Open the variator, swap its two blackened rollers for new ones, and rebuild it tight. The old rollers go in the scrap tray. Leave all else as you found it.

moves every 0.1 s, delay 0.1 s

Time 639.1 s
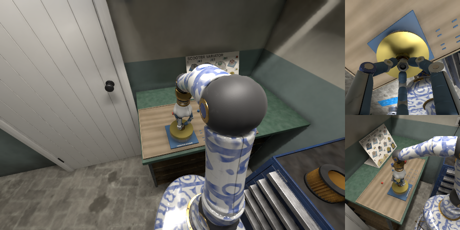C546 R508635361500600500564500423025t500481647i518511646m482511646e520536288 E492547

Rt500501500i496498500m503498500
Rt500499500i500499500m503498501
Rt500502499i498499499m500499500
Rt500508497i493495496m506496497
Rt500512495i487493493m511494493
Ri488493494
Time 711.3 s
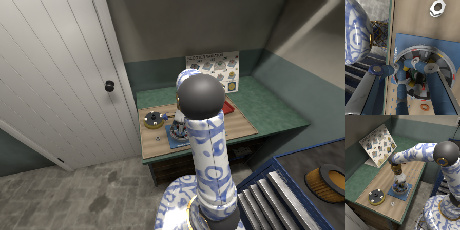C546 R506645351495594466514534593005t500494645i512505646m488505646e510543302 E492547

Rt500501500
hold
Ri489498495
hold
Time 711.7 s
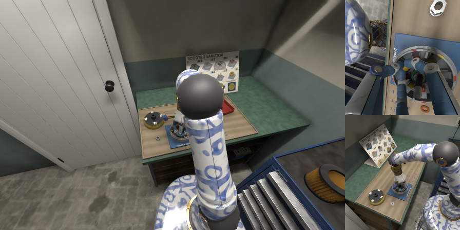C546 R506646351495594466514534593005t500495646i512505646m488505646e510544303 E492547

Ri492498496m509498496
Ri497499499m503499499
Rt500499500i501500500m499500500
Rt500498500i501501500m499501500
Rt500497500i501502500m499501500
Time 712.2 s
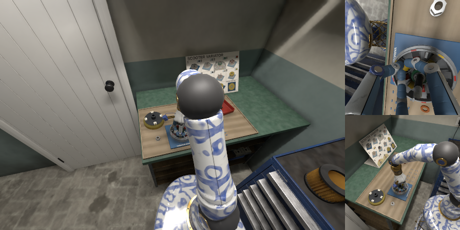C546 R506646351495594466514534593006t500494646i513505646m487505647e510544303 E492547

Rt500497500i502502500m498502500
Rt500496500i504503500m497503500
Ri504503500m496503500
Ri504504500m496503500
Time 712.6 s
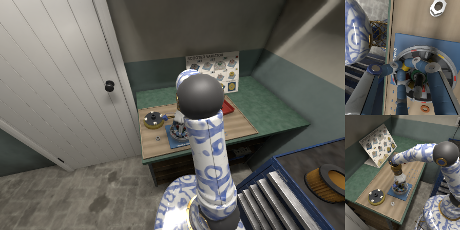C546 R506646351495594466514534593011t500491646i514506645m486506646e510544303 E492547

Ri504504501m496503500
hold
Ri504504502m497503501
Rt500498501m497503502
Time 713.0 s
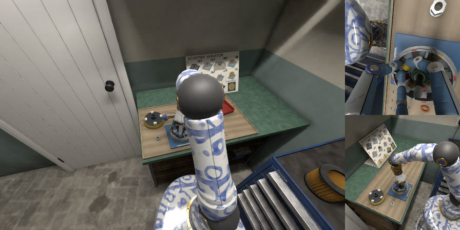C546 R506645351495594466514534593015t500490645i516507645m483507645e510544303 E492547

hold
Ri504504502
Ri504504503m497503502
R501495500m497504502
R500482500i504505503
R501471504506502498500t500489501i508507501m495505501
R502464511516506496500t500486500i507505499m494504499
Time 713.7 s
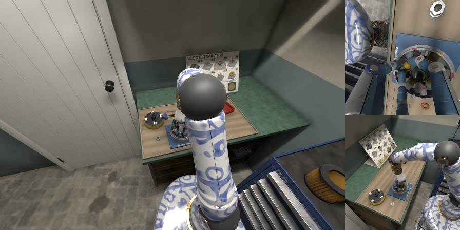C546 R506642351495594466514534593021t500488646i520510647m481510647e511543301 E492547

R502464517521508495500t500488500i503502499m496502499
R503470520521508496500i499499499m499501499
R502481517516506497500
R501492508
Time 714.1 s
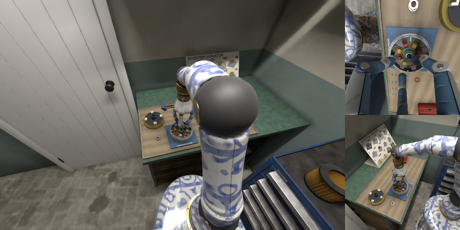C546 R507627359498600493525507597038t500474646i525514647m476513646e518536287 E492547

hold
R500500501
hold
R493501504
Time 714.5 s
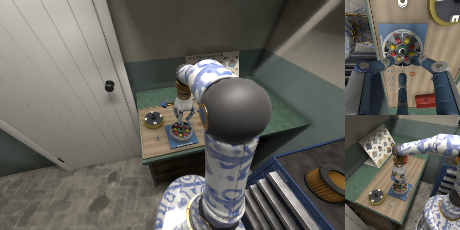C546 R508625361500600500527500596037t500474646i523513646m477514646e519535285 E492547

R481502511
R469502518
R461503523
R457504526e470516524
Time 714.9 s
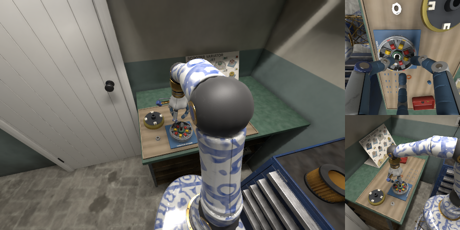C546 R500626365500600499527501596037t500474646i523513646m477514646e514537290 E492547

R456504527501500500500
R456504527
R457504527
R460503524
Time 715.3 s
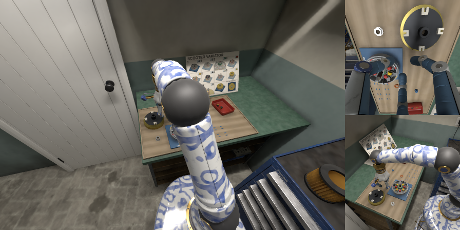C546 R481627377501600499527500596037t500474646i523513646m477514646e501546300 E492547

R467503519
R478502513
R491501506
hold
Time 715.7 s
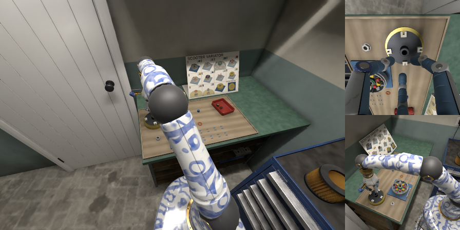C546 R466629385501600499527500596037t500474646i523513646m477514646e493555309 E492547

R501499500
hold
R500507500500498500500
R499522500500495500500
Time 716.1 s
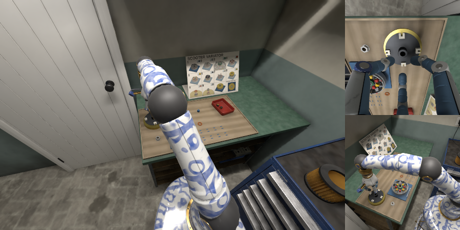C546 R466629385500600500527500596037t500474646i523513646m477514646e493555309 E492547

R499531500500495500500
R500531500500497500500
R500524499
R500517500
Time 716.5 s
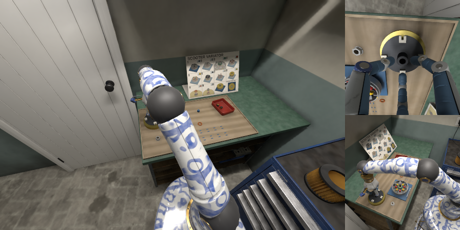C546 R466640385500600500521500598037t500474646i523513646m477514646e492557311 E492547

R500510500
hold
hold
Rt500502500i498499500m501499500
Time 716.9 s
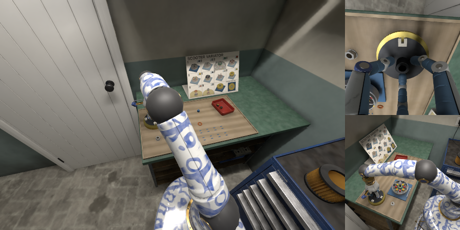C546 R466646385500600500521500598037t500474646i523513646m477514646e491558312 E492547

Rt500504500i496498500m503498500
Rt500504500i496498500
Rt500504500i496498500m503498500
Rt500504500i496498500m503498500
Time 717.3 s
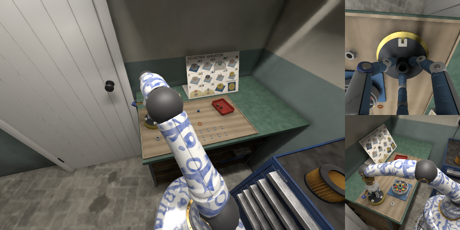C546 R465645385500600500521500598030t500478646i520511646m479512646e491558312 E492547

Rt500504500i496498500m503498500
Rt500499500i496498500m504498500
Rt500501500i498499500m501500500
Rt500508497i490494495m509495496
Rt500516493i481489489m518490490
Rt500520490i476486484m523487486
hold
Rm522487486
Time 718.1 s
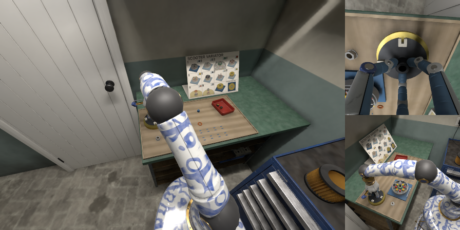C546 R465646385500600500521500598022t500482646i516509646m483510646e491558312 E492547

Rt500518491
hold
Rt500515492i480489488m519488489
Rt500512494i484491491m515491492
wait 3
R501489499
R503479498
R509473495t500514493i483491490m517490490
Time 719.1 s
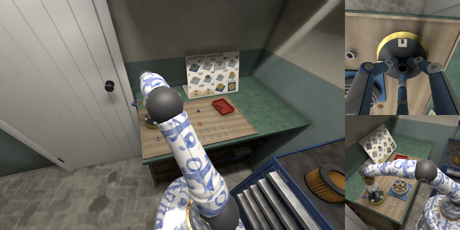C546 R466644385500600500521500598022t500481646i516509646m482510646e492557311 E492547

R516472491500501500500t500516493i481489489m519489489
R522474487t500517491i478488486m521487487
R526480484500501500500t500518491i477488486m522487486
R528484483
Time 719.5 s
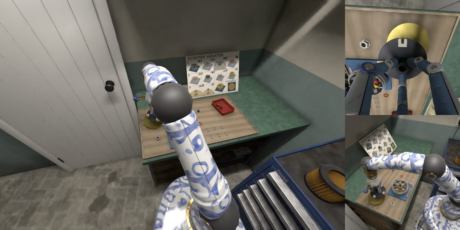C546 R472633382500600500522500598022t500481646i516509646m483510646e497551306 E492547

R530486483499501500500
R530489482
R530491482500501499500
R531492482500502499500
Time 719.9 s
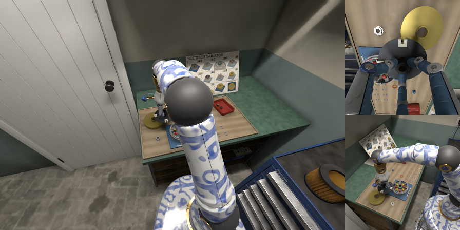C546 R485627374499600500523500597022t500482646i516509646m482510646e505543298 E492547

R531494482
R531497482
R530499482499501500500
R527504484
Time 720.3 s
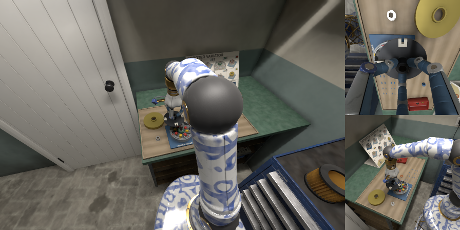C546 R498625366500600501525499597022t500482646i516509646m482510646e514537289 E492547

R521508487
R511506493
hold
hold
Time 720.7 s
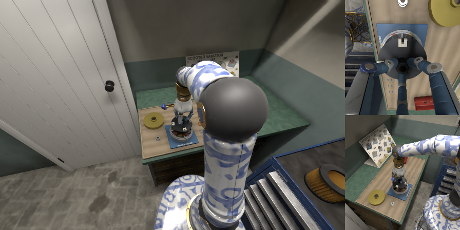C546 R508628361499600500526500597022t500482646i516509646m482510646e518536285 E492547

R500499500
hold
R500501500500501500500
R499503500
R499503499
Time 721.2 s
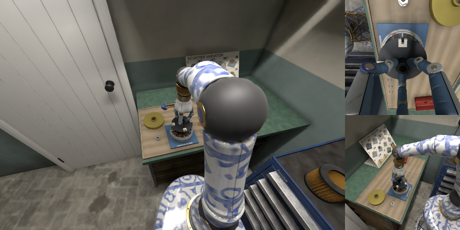C546 R508628361500600500526500596022t500482646i516509646m482510646e518536286 E492547

R500503499
R500504500
R500504500
R500504500
